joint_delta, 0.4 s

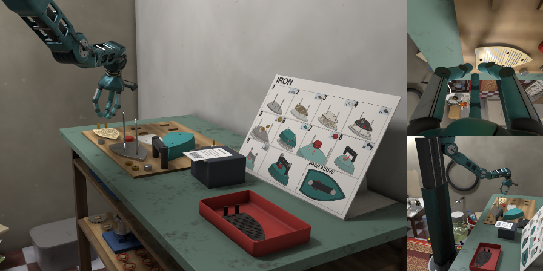R joints -56 43 48 22 -64 162, 328 486 73, -25 -6 -97, -26 -96 13, 14, tips 0 -15 152, 13 8 152, -13 8 153. Torso joints 725. Base. Camera 238 -1181 440, 26 93 -26, 96 -27 1

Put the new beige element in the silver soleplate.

R502511436512549475501t500500500i500500500m500500500 B500500500
